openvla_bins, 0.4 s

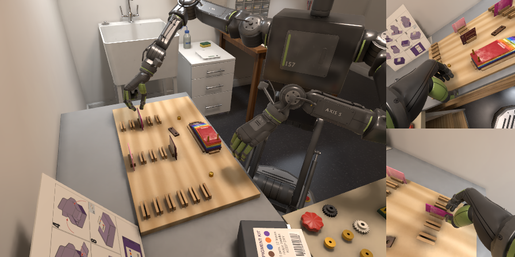R -224 -87 1020, 8 95 31, -94 18 -30, 13, tips 15 33 124, 23 61 125, 6 61 126, -10 40 66, -22 40 59. L 160 67 809, -6 72 69, 91 -24 33, 35, tips 15 -22 125, 21 -71 125, 4 -72 126, -12 -73 122, -27 -75 109. Base. Camera 618, 0 -81 -59

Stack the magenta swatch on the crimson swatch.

128 135 133 128 128 128 36 128 128 128 128 128 128 128 128 128 128 128 128 128 128 128 128 128 128 128 128 128 93 128 128 128 128 128 128 128 128 128 128 128 128 128 128 128 128 128 128
